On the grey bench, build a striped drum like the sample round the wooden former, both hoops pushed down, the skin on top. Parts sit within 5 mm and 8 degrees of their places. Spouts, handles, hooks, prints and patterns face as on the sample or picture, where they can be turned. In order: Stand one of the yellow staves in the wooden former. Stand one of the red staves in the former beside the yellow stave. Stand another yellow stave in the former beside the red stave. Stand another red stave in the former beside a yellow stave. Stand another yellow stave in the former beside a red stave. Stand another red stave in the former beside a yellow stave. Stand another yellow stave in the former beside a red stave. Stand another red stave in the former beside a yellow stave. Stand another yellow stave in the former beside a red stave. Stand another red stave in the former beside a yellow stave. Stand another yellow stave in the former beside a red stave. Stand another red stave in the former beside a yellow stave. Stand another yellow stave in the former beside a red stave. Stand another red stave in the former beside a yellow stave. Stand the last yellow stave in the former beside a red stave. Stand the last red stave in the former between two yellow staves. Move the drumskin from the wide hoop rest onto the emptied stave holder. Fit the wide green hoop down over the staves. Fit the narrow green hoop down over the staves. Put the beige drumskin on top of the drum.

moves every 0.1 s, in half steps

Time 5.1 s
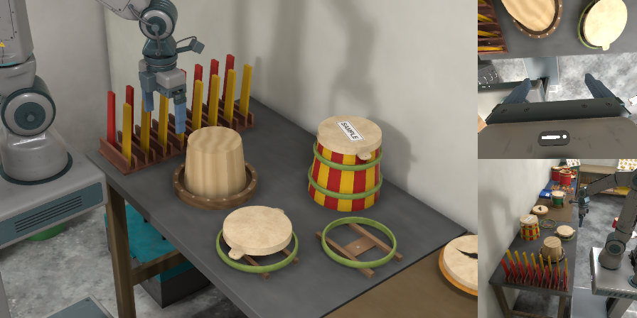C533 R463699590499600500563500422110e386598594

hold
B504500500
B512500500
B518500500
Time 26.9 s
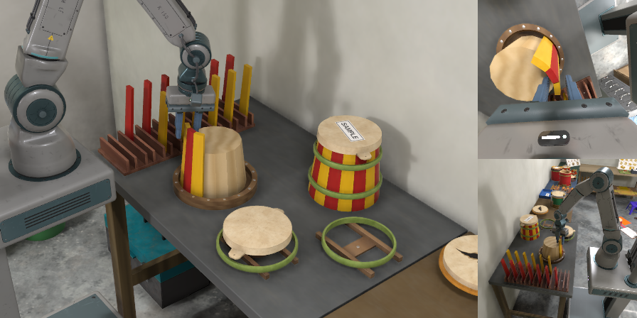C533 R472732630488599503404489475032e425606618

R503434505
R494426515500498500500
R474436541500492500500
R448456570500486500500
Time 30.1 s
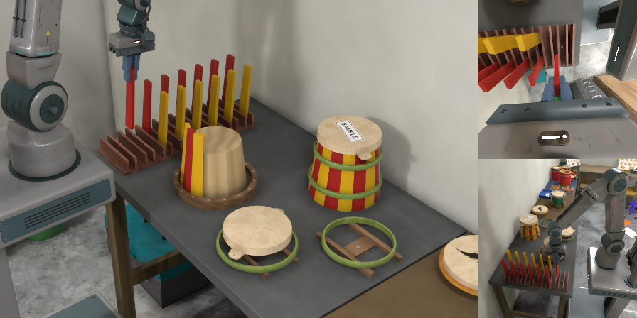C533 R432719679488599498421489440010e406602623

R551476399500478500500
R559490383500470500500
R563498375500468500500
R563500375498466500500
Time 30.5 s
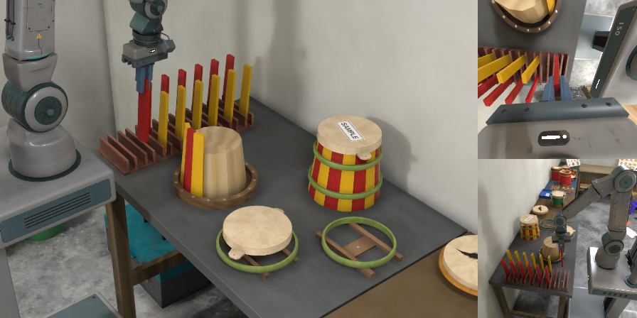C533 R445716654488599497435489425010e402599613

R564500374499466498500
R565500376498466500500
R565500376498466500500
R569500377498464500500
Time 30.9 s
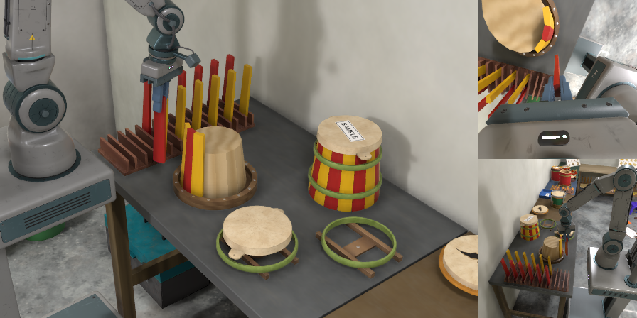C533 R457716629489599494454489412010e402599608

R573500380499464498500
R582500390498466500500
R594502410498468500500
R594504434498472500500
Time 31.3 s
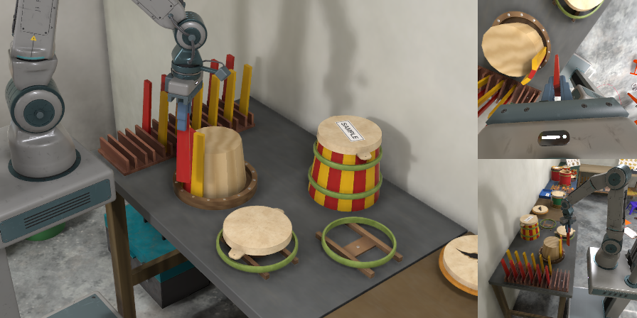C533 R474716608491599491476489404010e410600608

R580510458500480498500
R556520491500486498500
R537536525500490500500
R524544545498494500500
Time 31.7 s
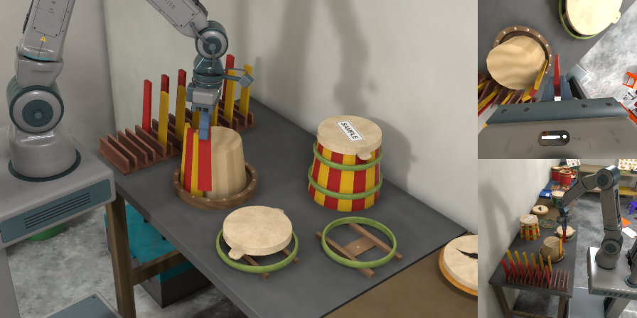C533 R484721608491599491485490402010e422604611

R515540547
R508526533
hold
hold
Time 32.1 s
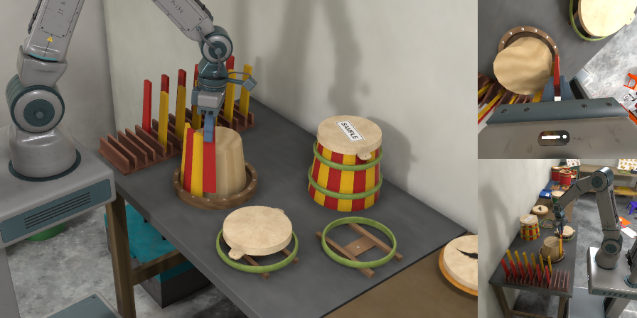C533 R486725614492599490485489402010e427606615

hold
hold
hold
R500510508
R501520515
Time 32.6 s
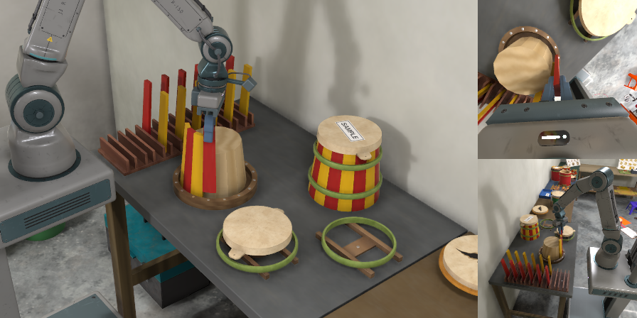C533 R486727615492599490485489402010e427606615

R500530516
R499532512
R499532506
R500528502
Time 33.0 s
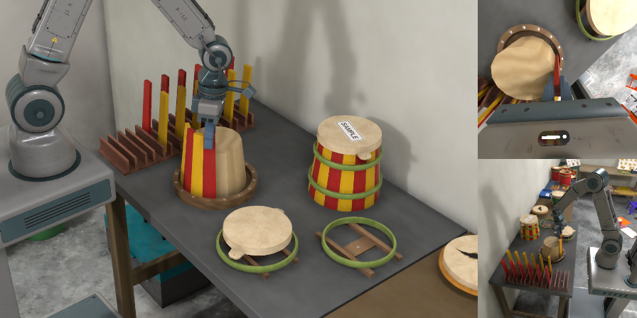C533 R486733617492599490485489402010e432608617

R500518500
hold
hold
R500500498500498500522
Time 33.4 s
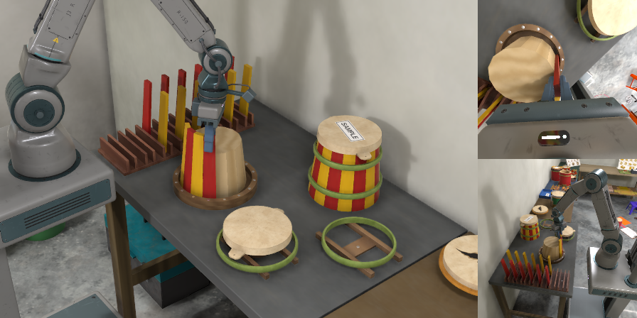C533 R486734617492599490485489402010e433609618

hold
R500500498500500500500
R500500500
R500498502
R501480502
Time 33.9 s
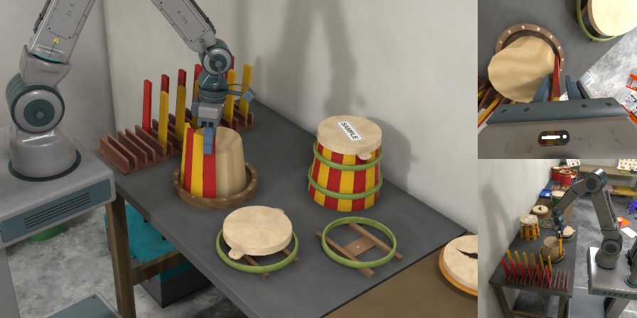C533 R486734617492599490486489402032e433609618

R503458505
R501434513
R496424524500504500500
R479434551500516500500
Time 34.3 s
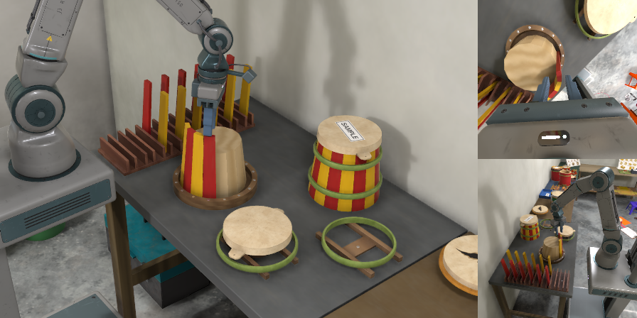C533 R486721620492599490484489402032e426606616

R463456577500528500500
R444478604500542500500
R435492616502550500500
R431498621502554500500
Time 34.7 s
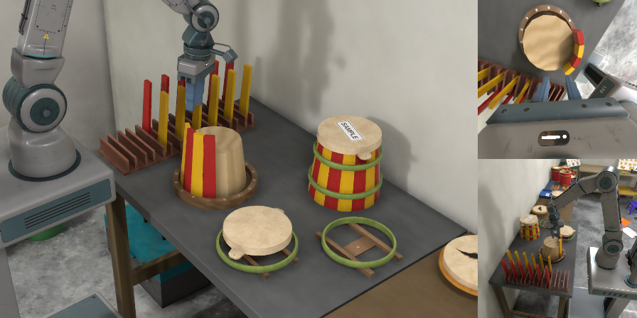C533 R475717641490599493456489411032e417603618

R431502621500554502500
R431502621500554502500
R432506617502554500500
R438520602502544500500
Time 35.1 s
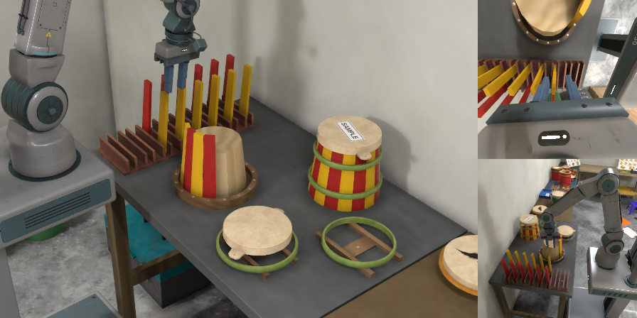C533 R461718664488599497427489433032e414604624

R450538580500532500500
R467560550500516500500
R478572521502506500500
R489568503
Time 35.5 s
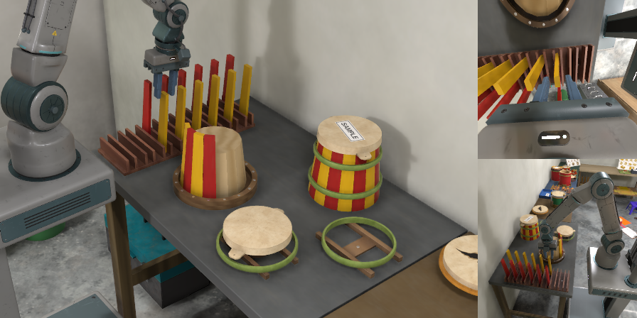C533 R454730673488599498420489441032e416607633

R494552499
R498528500
R498512500
hold
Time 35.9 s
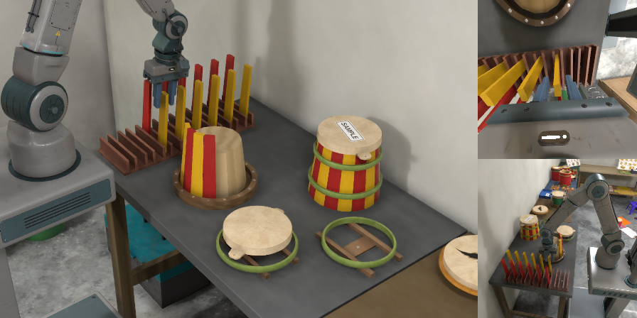C533 R454735673488599499420489441032e419609637

hold
hold
R500498498500500500468
hold
hold
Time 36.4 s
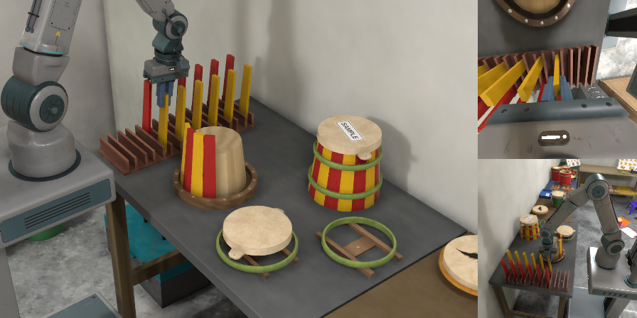C533 R454735673488599499420489441010e419609637

R500500500
R500488500
R500468500
R502442500
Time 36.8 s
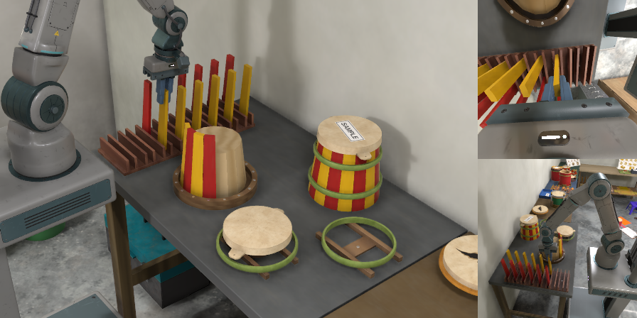C533 R454733673488599498420489441010e418608635

R502424499
R505424481500496500500
R506438450500492500500
R509460414500480500500
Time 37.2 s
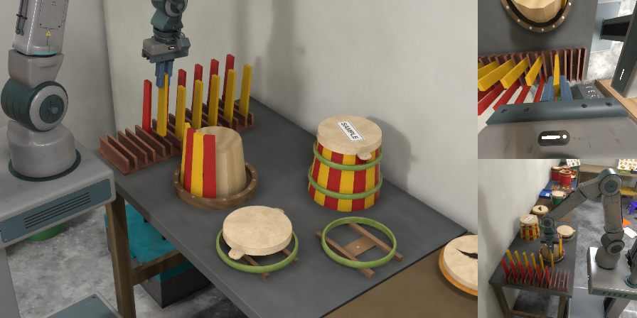C533 R455718667488599498422490438010e411603626

R512478384498466500500
R513490363498454500500
R512496357498448500500
R519500356500446500500
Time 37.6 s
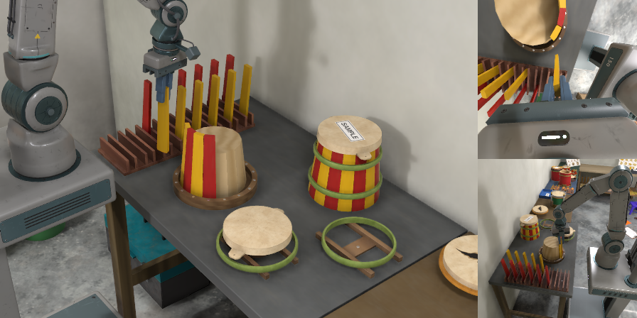C533 R457715640489599495446490417010e405600613

R526502360500446500500
R543502366498446501500
R565500376498446500500
R592500395498446500500
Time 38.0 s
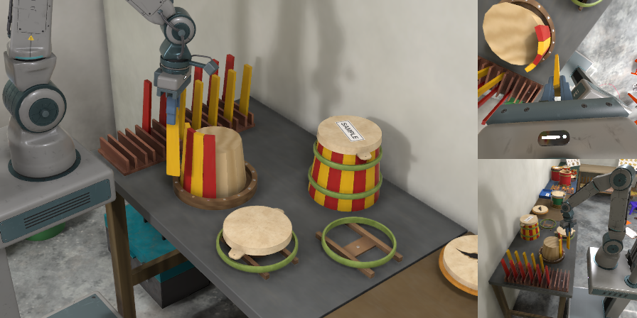C533 R467716614491599492480490403010e405599608

R615500417498446500500
R623500443498448500500
R620502472498454500500
R597504491499464498500
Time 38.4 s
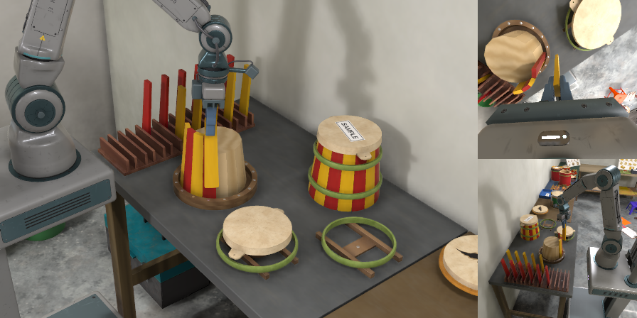C533 R490716604494599489513490401010e421603612

R565510502500476498500
R531520516500486498500
R506536534500490500500
R493542548500492500500
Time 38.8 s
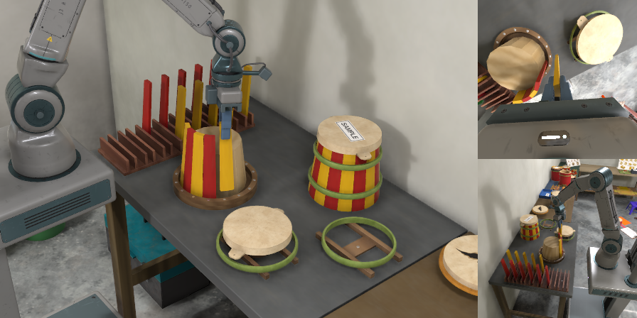C533 R495721608495599488523490403010e429607615

R490540549
R493526535
R496514517
hold
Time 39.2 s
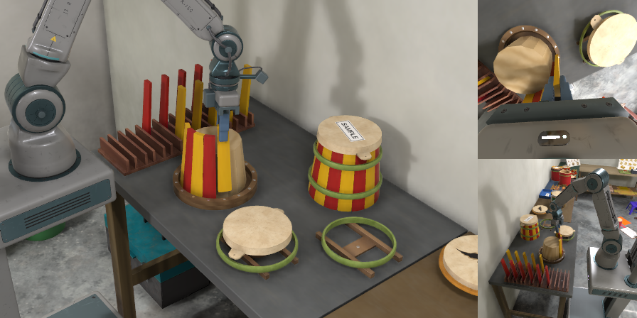C533 R494726614496599488525490404010e431608618

hold
hold
R498508508
R497518514
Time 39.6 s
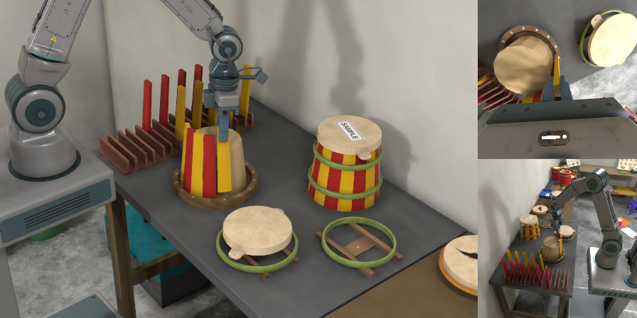C533 R493727615495599489524490404010e431608618

R494528515
R497532512
R497532505
R498530501
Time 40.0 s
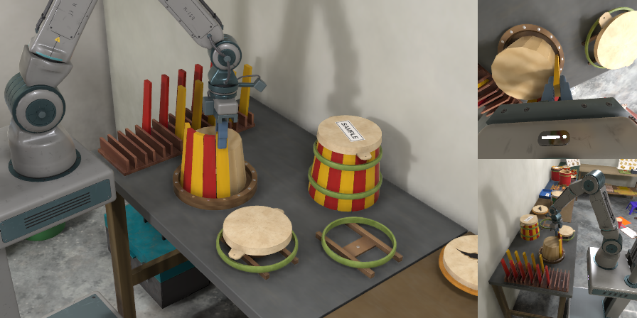C533 R493733617496599488524490404010e434611621

R499518498
hold
hold
hold
R500502500500500500522
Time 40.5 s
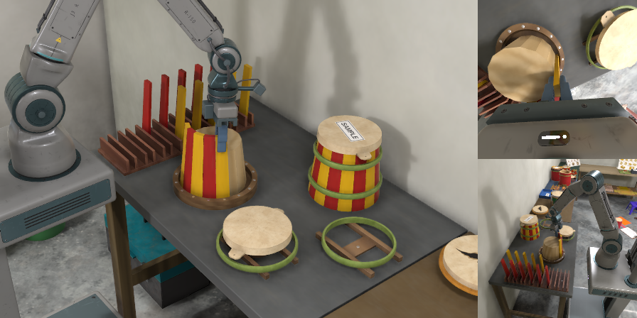C533 R493734617495599488525490404010e436611621

hold
hold
hold
R500488502
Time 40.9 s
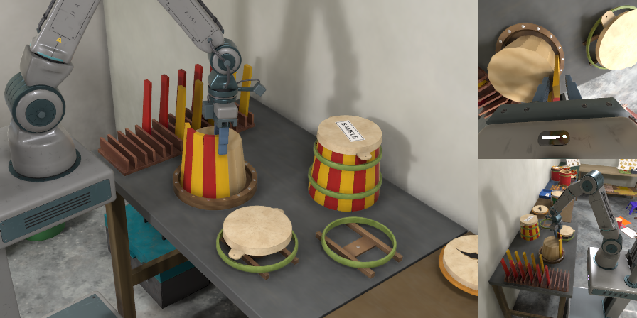C533 R493735617495599488525490404032e436611621

R501470504
R502446509
R499428514
R486428534500508500500
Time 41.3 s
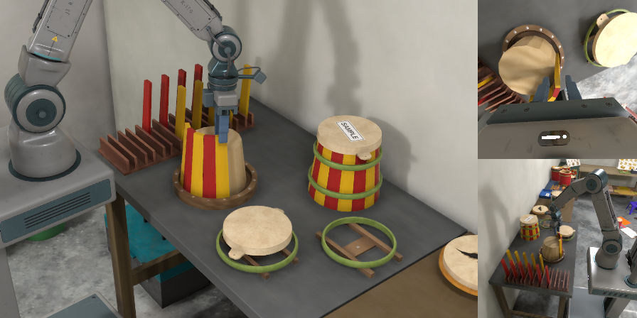C533 R493725618495599489525490404032e430608620

R465442557500518500500
R447466582500532500500
R433484599500546500500
R424496607500554500500
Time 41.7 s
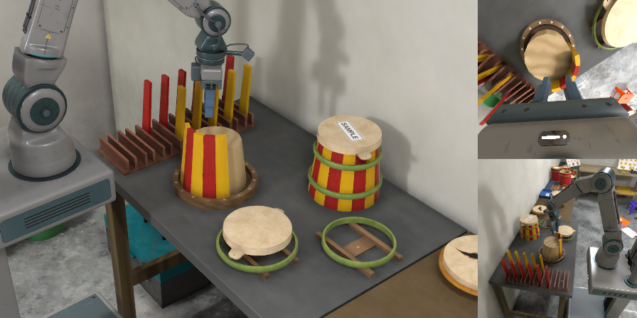C533 R484717633494599489504490401032e420605621

R421500613500558500500
R421500613500560500500
R421500613500560500500
R422500611500558500500
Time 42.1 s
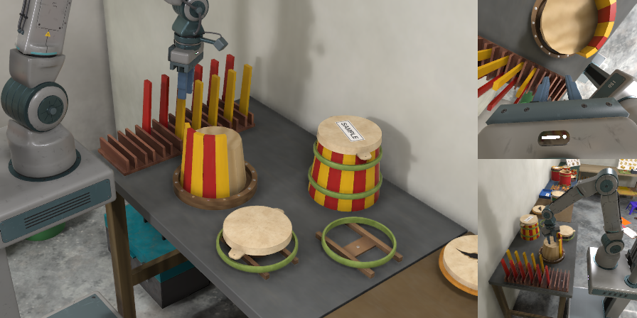C533 R468717655491599492465489407032e414604625

R422500611502558500500
R422502609502560500500
R422504609501558502500
R428514600500550502500
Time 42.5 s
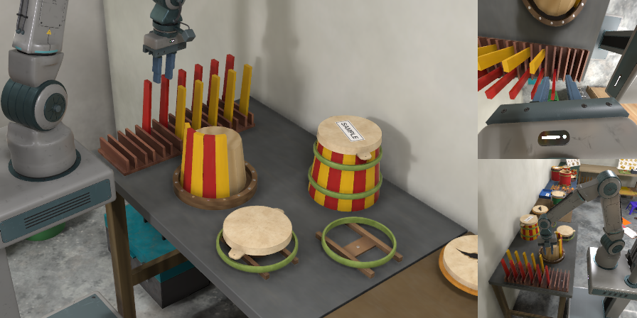C533 R452717677489599496431489428032e409605631

R439530582500534500500
R456550555500520500500
R473568528502508500500
R487572509
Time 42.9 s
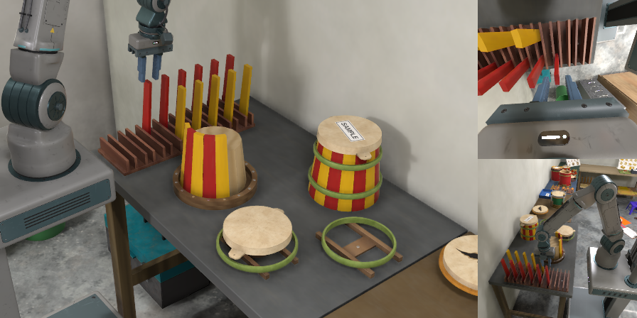C533 R443726690488599498420489441032e409608641

R492560500
R494538499
R498518500
hold
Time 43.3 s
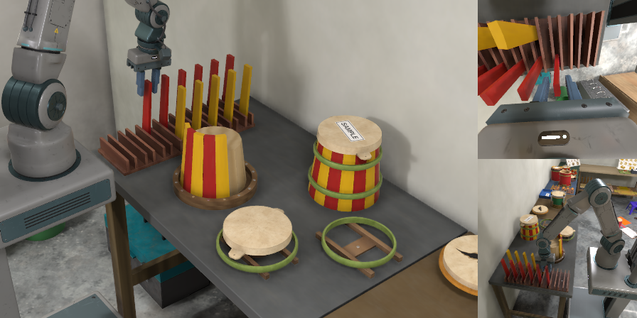C533 R441735690488599498420489441032e412611646

hold
hold
R500498498500500500468
hold
hold
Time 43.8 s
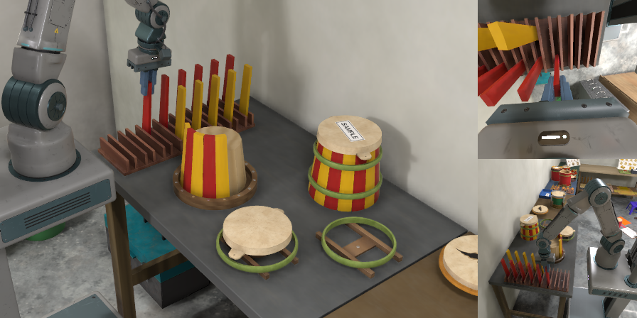C533 R442735690488599498420489441010e412611646

R500500500
R500490500
R502472500
R502448500
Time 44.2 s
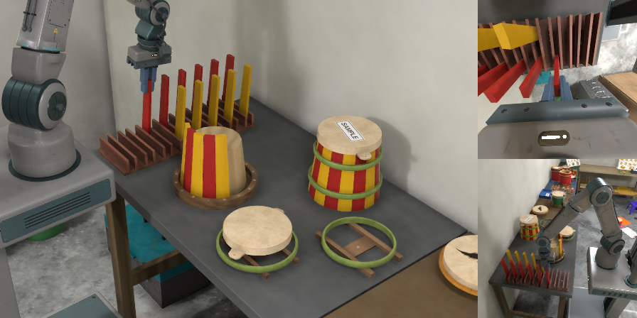C533 R442732690488599498420489441010e411610644

R502428500
R505426489500498500500
R510436465500496500500
R519456432500488500500
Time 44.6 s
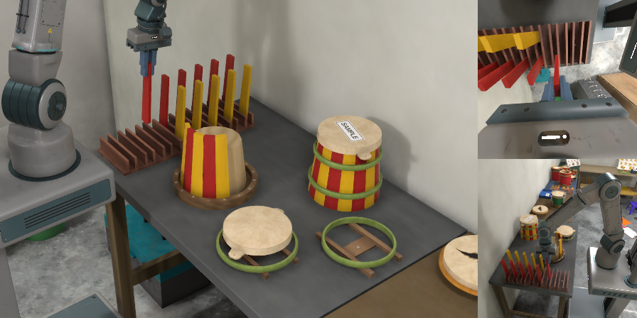C533 R443718686488599498421490439010e407605635

R526472401500474500500
R531486380500462500500
R533496372498454500500
R534500370498448500500
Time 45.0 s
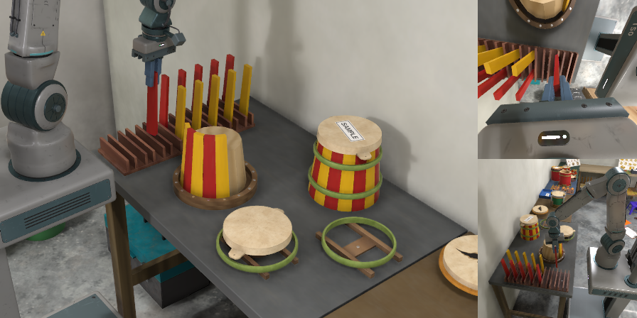C533 R449716662489599495440490420010e405601622

R534500370498446500500
R534500370500446500500
R534500370498448500500
R539500372498448500500
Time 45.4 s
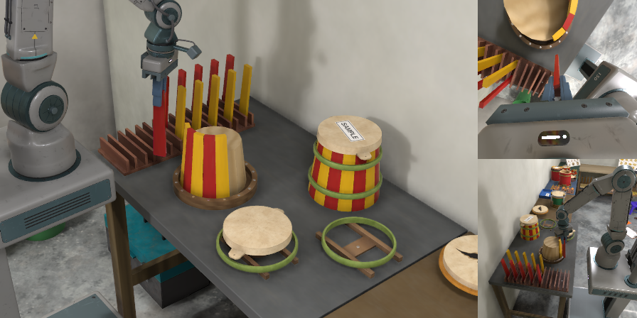C533 R456716636491599492473490404010e402599611

R545500373498446500500
R557500378498446500500
R573500388498446500500
R593500407498448500500
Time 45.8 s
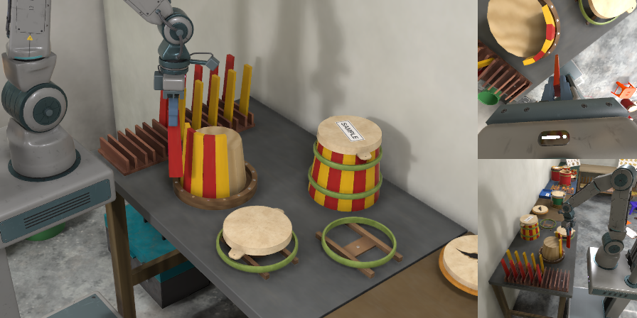C533 R465716615494599490505490401010e404599608

R611502426498446500500
R625502452498446500500
R631502478499446498500
R622506505500454498500
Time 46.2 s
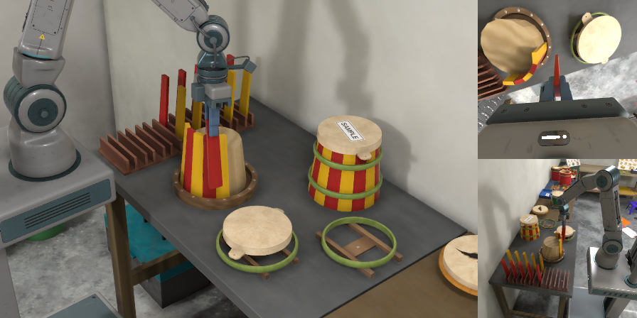C533 R491716604498599488545490411010e420603615

R603510525500464498500
R571522540500474500500
R534536556500482500500
R505542555500490498500
